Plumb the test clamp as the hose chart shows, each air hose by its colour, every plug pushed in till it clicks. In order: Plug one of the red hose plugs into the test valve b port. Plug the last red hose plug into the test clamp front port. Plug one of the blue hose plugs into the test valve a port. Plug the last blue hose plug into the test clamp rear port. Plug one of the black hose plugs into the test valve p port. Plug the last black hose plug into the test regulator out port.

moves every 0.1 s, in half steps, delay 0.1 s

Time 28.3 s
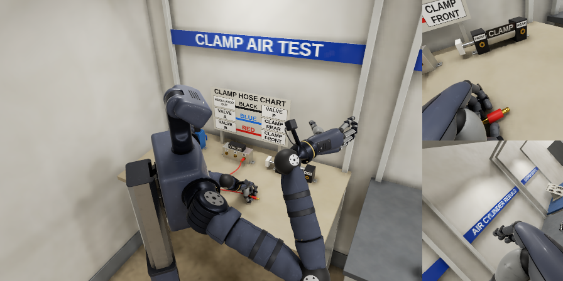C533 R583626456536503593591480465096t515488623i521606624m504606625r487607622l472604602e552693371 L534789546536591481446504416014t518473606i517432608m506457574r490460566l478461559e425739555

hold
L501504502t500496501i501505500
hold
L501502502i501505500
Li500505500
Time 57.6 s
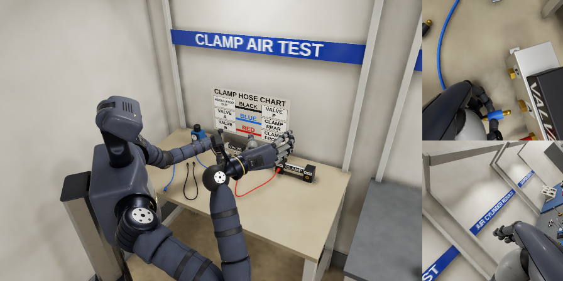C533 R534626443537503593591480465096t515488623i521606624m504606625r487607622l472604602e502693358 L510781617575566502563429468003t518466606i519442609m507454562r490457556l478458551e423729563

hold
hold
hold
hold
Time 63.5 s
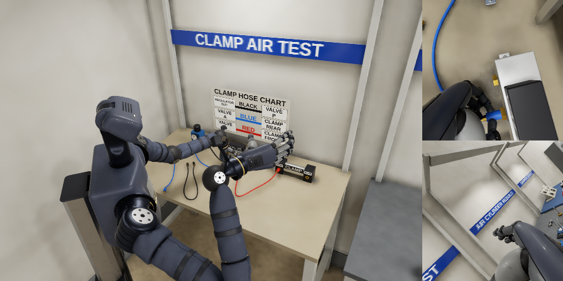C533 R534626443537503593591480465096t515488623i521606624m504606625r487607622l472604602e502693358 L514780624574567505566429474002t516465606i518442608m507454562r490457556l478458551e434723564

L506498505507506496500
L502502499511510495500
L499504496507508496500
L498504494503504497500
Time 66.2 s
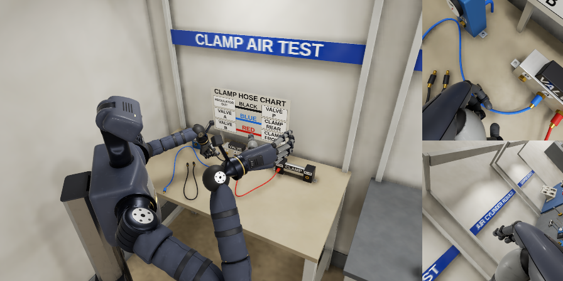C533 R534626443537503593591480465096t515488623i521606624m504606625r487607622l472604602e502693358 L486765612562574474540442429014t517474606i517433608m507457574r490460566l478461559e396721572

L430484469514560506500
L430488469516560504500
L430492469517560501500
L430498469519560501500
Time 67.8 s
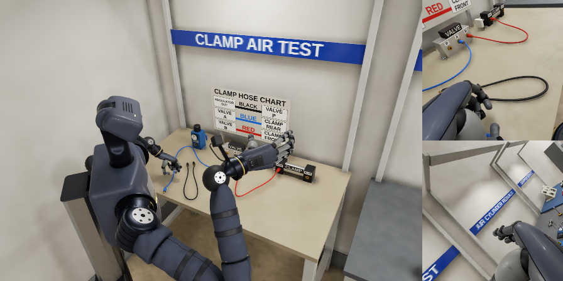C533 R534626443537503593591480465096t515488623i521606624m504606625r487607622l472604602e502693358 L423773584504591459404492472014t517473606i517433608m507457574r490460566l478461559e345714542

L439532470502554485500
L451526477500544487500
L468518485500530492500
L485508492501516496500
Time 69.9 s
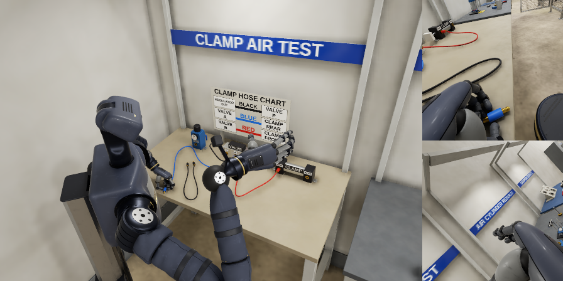C533 R534626443537503593591480465096t515488623i521606624m504606625r487607622l472604602e502693358 L414789571498591459401503512014t518473606i517433608m507457574r490460566l478461559e348720538

Li501505500
Lt500497500i501505500
Li501505500
Lt499498500i500505500
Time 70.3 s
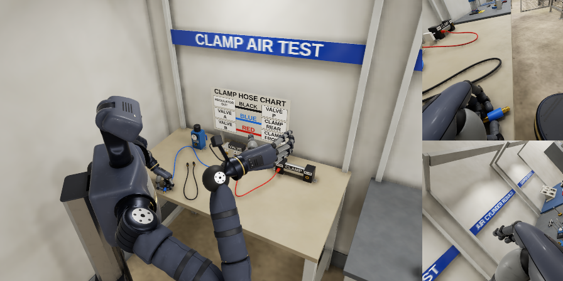C533 R534626443537503593591480465096t515488623i521606624m504606625r487607622l472604602e502693358 L414789571498591459401503512007t518470606i518438608m507457574r490460566l478461559e348720538

Lt499497501i499500500
Lt499498499i500504498
Lt500491496i502510495m500500497r500500498l501499498
Lt501486493i503515491r500500497
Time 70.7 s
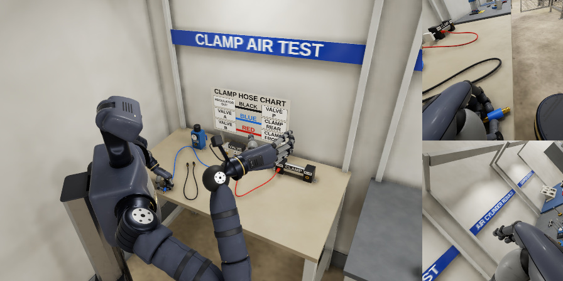C533 R534626443537503593591480465096t515488623i521606624m504606625r487607622l472604602e502693358 L414789571498591459401503512004t518468606i518441608m507457574r490460566l478461559e348720538

Lt501484493i503515491m500500497l501499497
L500500500i503515491m500500497r500500497
Lt501485493m500500497r500500497l500500498
Li503516491m500500497r500500497l500500498
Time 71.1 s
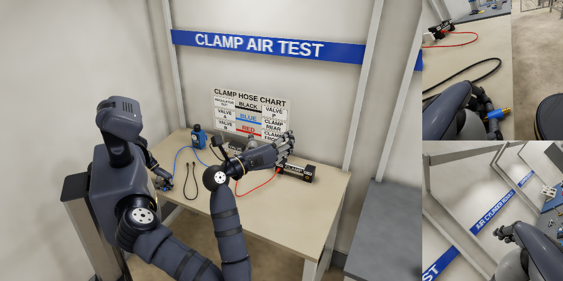C533 R534626443537503593591480465096t515488623i521606624m504606625r487607622l472604602e502693358 L414789571498591459401503512001t518466605i519443607m507457571r490460563l479460556e348720538

Lt501489495i503512494m500500497r500500497l500500498
L500500500t500491496i502510495m500500497l500499498
Lt500492497m500500497r500499497l500499498
Lt501490495m500500497l500499498
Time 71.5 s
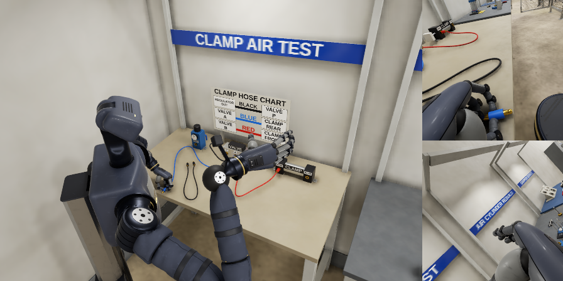C533 R534626443537503593591480465096t515488623i521606624m504606625r487607622l472604602e502693358 L414789571498591459401503512001t518466606i525443608m507457567r490460560l479460554e348720538

Lt501489494i500513493m500499498l500499498
Lt501487493i502514492m500499498r499499498
L501494502t502485492i502516490m500499499
L500482500t502484491i501517489m500499499r500499499
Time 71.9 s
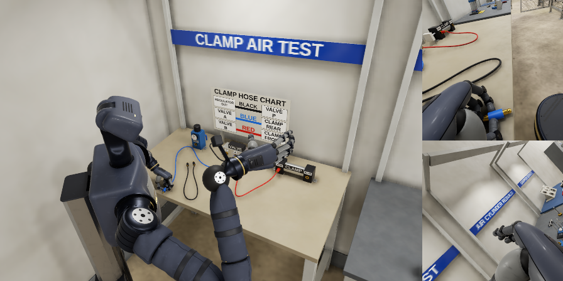C533 R534626443537503593591480465096t515488623i521606624m504606625r487607622l472604602e502693358 L414789571498591459401503512002t518466606i521443608m507456564r490459557l478458551e348720538

L500472500t502486493i502515491r500498499
L500470500t501490495i501511494l500500499
L500470500t501493497i502509496
L500472500
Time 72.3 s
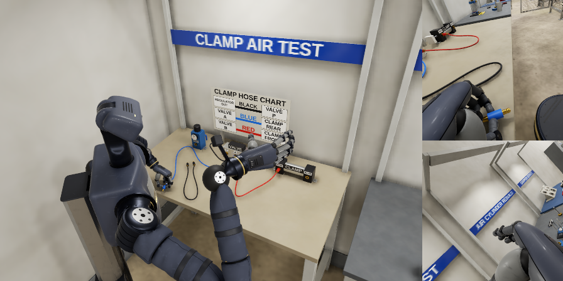C533 R534626443537503593591480465096t515488623i521606624m504606625r487607622l472604602e502693358 L414784571498591459401503512002t517466606i518443608m507455563r490457556l478458551e346718538

L500478500499500502500
hold
hold
hold
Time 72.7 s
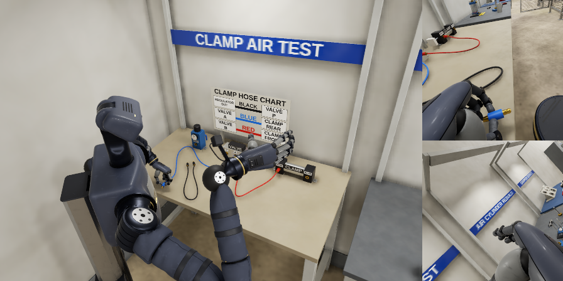C533 R534626443537503593591480465096t515488623i521606624m504606625r487607622l472604602e502693358 L414780571497591459401502512003t517466606i519442609m507455563r490457556l478458550e345716539

hold
hold
L500472506494496500500
L503442516487490500500e498492509
L506424527484486501500e503498511
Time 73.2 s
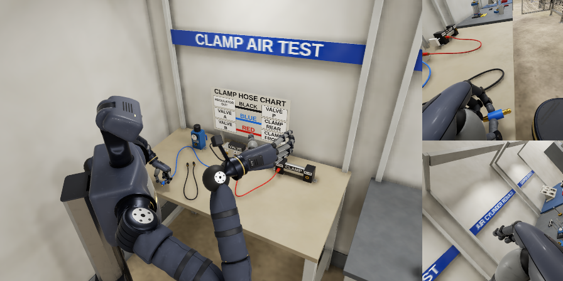C533 R534626443537503593591480465096t515488623i521606624m504606625r487607622l472604602e502693358 L414776572498590456400502509003t517466606i519442609m507455563r490457556l478458550e345716539

L507414536482484501500e506492521
L509412543481482499500t501491496i501511494l500500501e509488531
L511416549481480499500t502489495i502512493e519502530
L511420557481480499500t502487494i503514492e525504534
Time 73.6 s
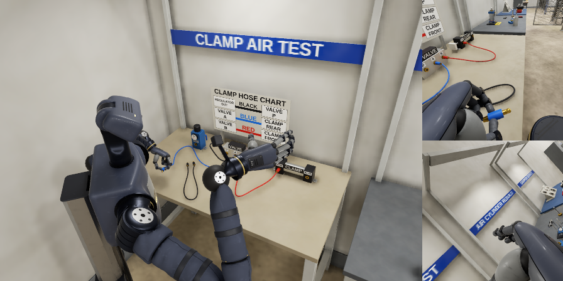C533 R534626443537503593591480465096t515488623i521606624m504606625r487607622l472604602e502693358 L416757580504583444400502496003t517466606i518442609m507455563r490457556l478458551e346714543

L512424561481480499500t501489495i501512493l501500500e522490544
L513426565482478497500t502490495i499511494e518480547
L514430567484478496500t502491496i502509495
L515432569486478496500t502492496
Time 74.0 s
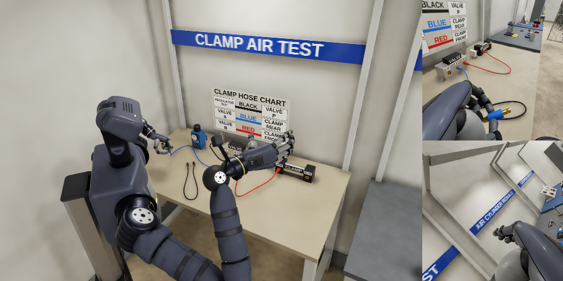C533 R534626443537503593591480465096t515488623i521606624m504606625r487607622l472604602e502693358 L419740593515574435402502480003t517466607i518443609m507455563r490456556l478458551e350712552

L515438569487478498500
L514450559489482497500t501492496
L511462545493488496500
L505480524496492499500
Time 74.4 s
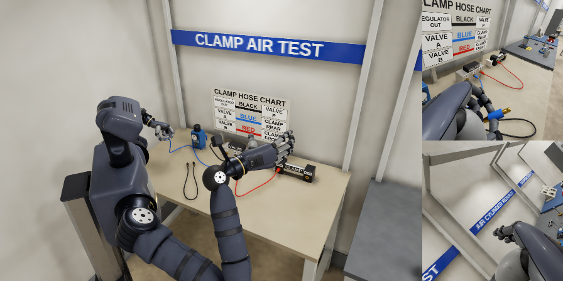C533 R534626443537503593591480465096t515488623i521606624m504606625r487607622l472604602e502693358 L422727607527568431406502466003t518467607i519443609m507455563r490456556l478458551e355708561

L500494506
hold
L499500498502500499500
hold
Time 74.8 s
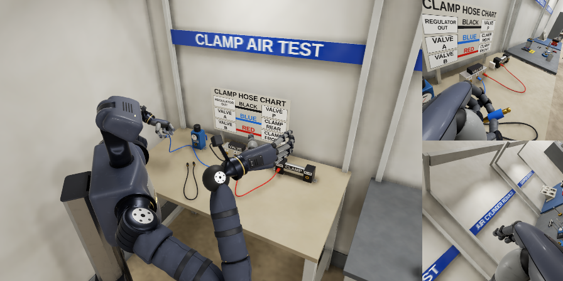C533 R534626443537503593591480465096t515488623i521606624m504606625r487607622l472604602e502693358 L423726609528567431407502463003t518467607i519443609m507455563r490456556l478458551e356706563

B506500500
B518500500
B530500500
B541500500
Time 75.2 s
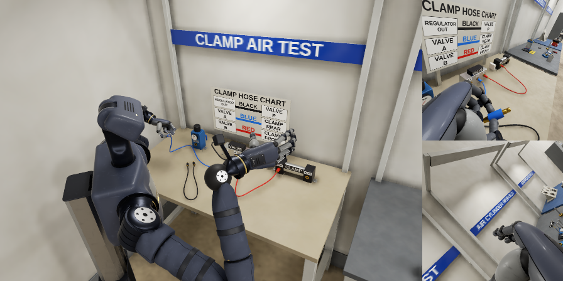C533 R537625444537503593591479465096t515488623i521606624m504606625r487607622l472604602e505693359 L426726610529567432407503463003t518467607i519443609m507455563r490456556l478458551e359707564

B550500500
B557500500
B562500500
B564500501
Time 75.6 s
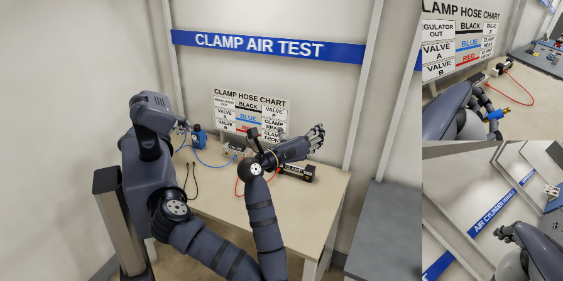C533 R560626450537503593591480465096t515488623i521606624m504606625r487607622l472604602e525693364 L449726616529567432407502463003t518467607i519443609m507455563r490456556l478458551e379707569

B563500501
B560500501
B554500501
B546500501
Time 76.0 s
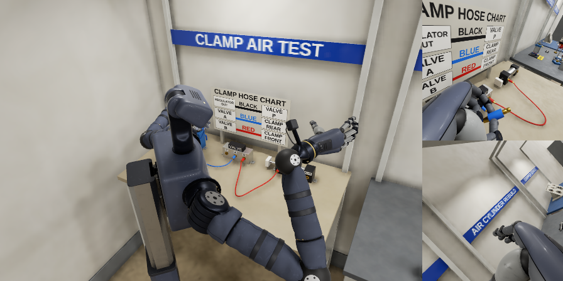C533 R587627458536503593592480465096t515488623i521606624m504606625r487607622l472604602e552693371 L475726623529567432407502463003t518467607i519443609m507455563r490456556l478458551e406707576

B536500500
B525500500
B512500500
hold
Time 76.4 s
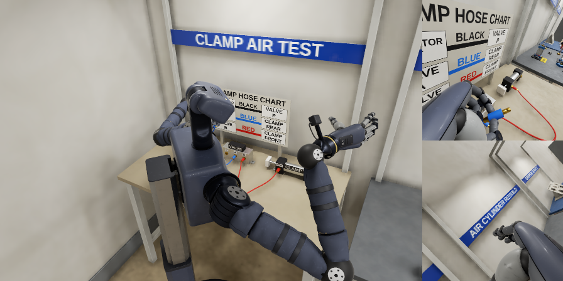C533 R601627461536503593592480465096t515488623i521606624m504606625r487607622l472604602e568693375 L489726626528567431407502463003t518467607i519443609m507455563r490456556l478458551e421707580

hold
hold
hold
hold
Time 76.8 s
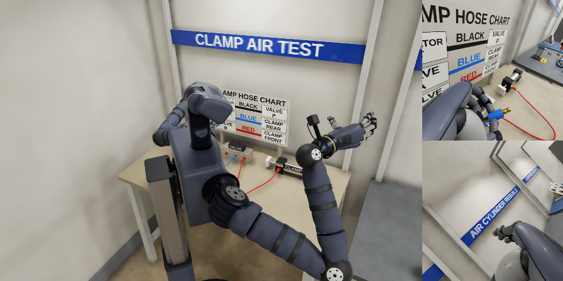C533 R599626461536503593591480465096t515488623i521606624m504606625r487607622l472604602e568693376 L488726626529567432407502463003t518467607i519443609m507455563r490456556l478458551e422707580

hold
hold
hold
hold
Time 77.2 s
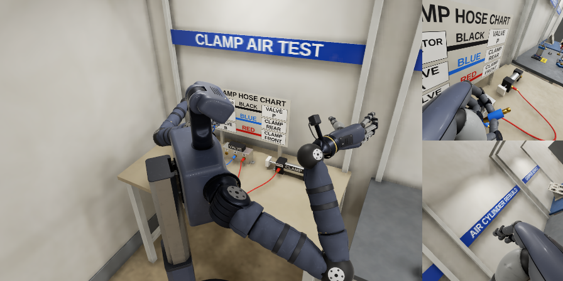C533 R600626461536503593592480465096t515488623i521606624m504606625r487607622l472604602e568693376 L488726626529567432407502463003t518467607i519443609m507455563r490456556l478458551e422707580

hold
hold
hold
hold
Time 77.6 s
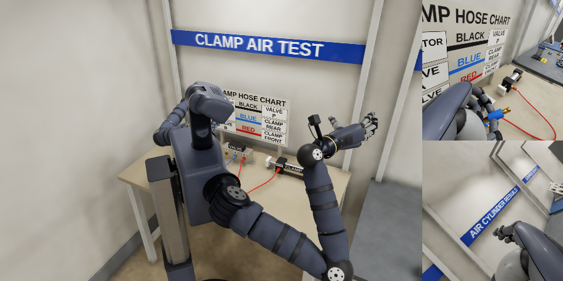C533 R600626461536503593592480465096t515488623i521606624m504606625r487607622l472604602e568693376 L488726626529567432407502463003t518467607i519443609m507455563r490456556l478458551e422707580

hold
hold
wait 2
L499496498
L500480485496496499500
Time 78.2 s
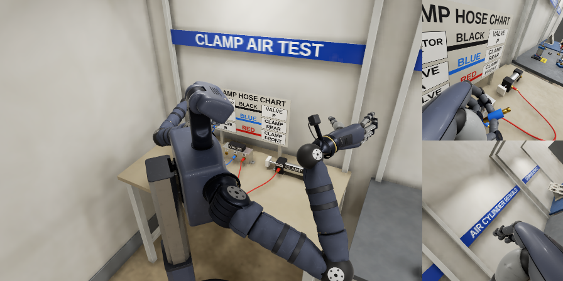C533 R600626461536503593592480465096t515488623i521606624m504606625r487607622l472604602e568693376 L488726626529567432407502463003t518467607i519443609m507455563r490456556l478458551e422707580

L499458469491492497500
L497440457486490496500
L497428449484488494500t500490494i502510494
L500424444483486493500t500488493i502512493
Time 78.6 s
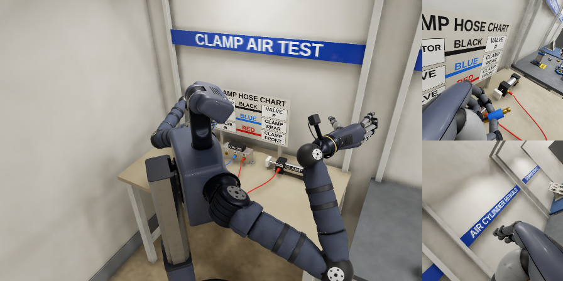C533 R600626461536503593592480465096t515488623i521606624m504606625r487607622l472604602e568693376 L488718621533562429409501458003t518467607i519443609m507455563r490456556l478458551e418708576

L503424443483486493500t501487493i503513492
L505426442481488493500t502486492i503515491e490522467
L509428441481488493500t502484491i504516490e495524470
L514432437481486491500t502483490
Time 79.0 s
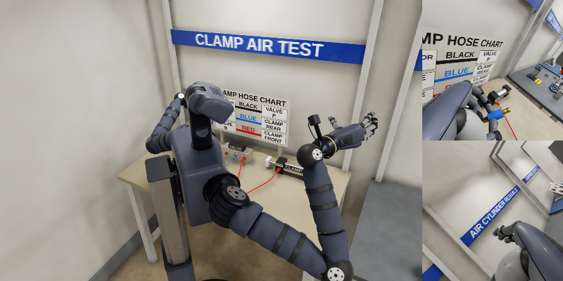C533 R600626461536503593592480465096t515488623i521606624m504606625r487607622l472604602e568693376 L489701608544551426414500449002t517466606i518443609m507455563r490456556l478458551e414711568

L522436435479486492500
L530442432479488492500
L537448430479490492500
L546460432477490492500
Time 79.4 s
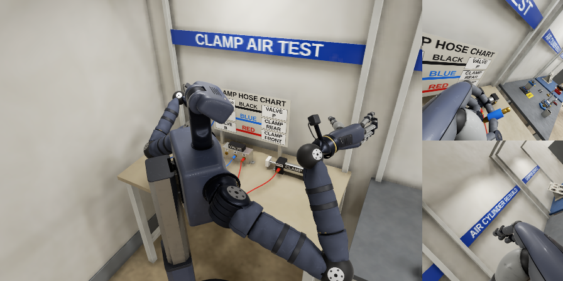C533 R600626461536503593591480465096t515488623i521606624m504606625r487607622l472604602e568693376 L494686594554538425420496440002t517466606i518443609m507455563r490456556l478458551e412714561

L557472433477490494500e491504478
L566488436478492496500e493502485
L571502439480494496500e500504494
L575516446480496498500e503504503
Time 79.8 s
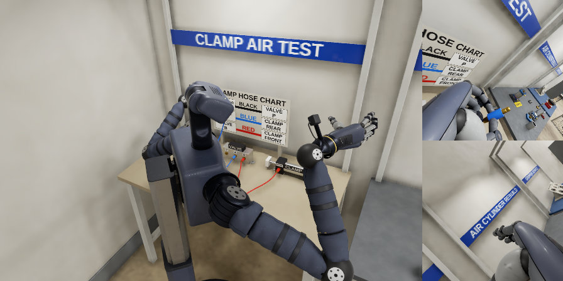C533 R600626461536503593592480465096t515488623i521606624m504606625r487607622l472604602e568693376 L506679579561523424424489436002t517466606i518443609m507455563r490456556l478458551e410715557

L578526453483498499500e504496513
L580536461486500502500e511492528
L579544465487500504500e515490537
L580550467489500503500e520488544
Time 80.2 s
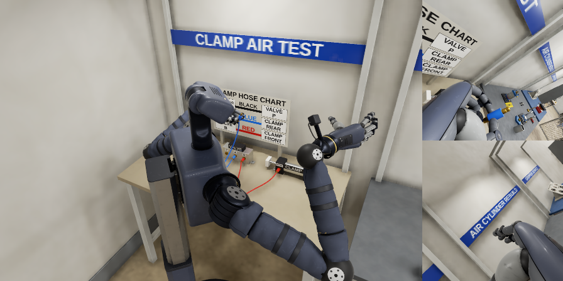C533 R600626461536503593592480465096t515488623i521606624m504606625r487607622l472604602e568693376 L523684568562512422424481437002t517466606i518443609m507455563r490456556l478458551e412715560

L579552470491500505500e524482553
L577554472492498507500e529476562
L576558475492494509500e537474566
L574560475495492510500e547476565
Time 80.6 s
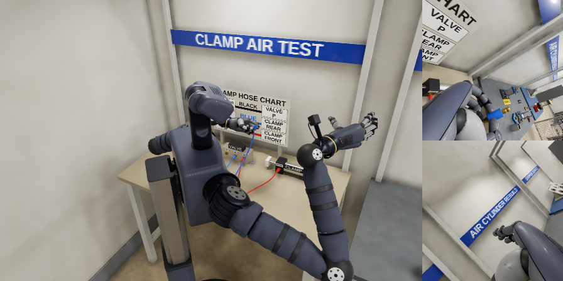C533 R600626461536503593591480465096t515488623i521606624m504606625r487607622l472604602e568693376 L540694561561507421425473440002t517466606i518443609m507455563r490456556l478458551e417711572

L572562476497490511500e559496555
L569566479500486513500e569536527
L568568482500484515500e576576496
L568568484501480518500e583596471
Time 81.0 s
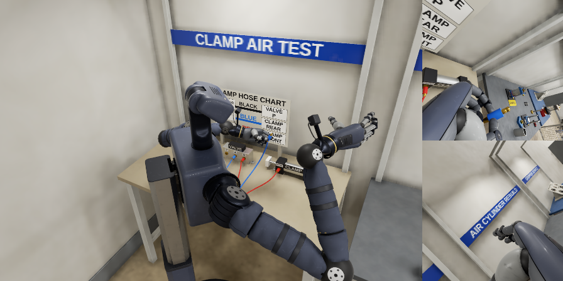C533 R600626461536503593591480465096t515488623i521606624m504606625r487607622l472604602e568693376 L556707555566508425431466436002t517466606i518443609m507455563r490456556l478458551e429712582

L566570484502476520500e586600453
L562572485503474522500
L560574486503470524500
L557574487502468529500
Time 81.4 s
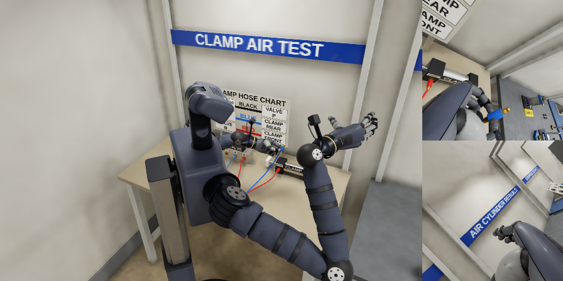C533 R600626461536503593591480465096t515488623i521606624m504606625r487607622l472604602e568693376 L571722552575518436448457426002t517466606i518443609m507455563r490456556l478458551e447733573

L553576488501466531500
L550578491499462532500
L546580492496458535500e589536423
L543582495492456536500e591524428
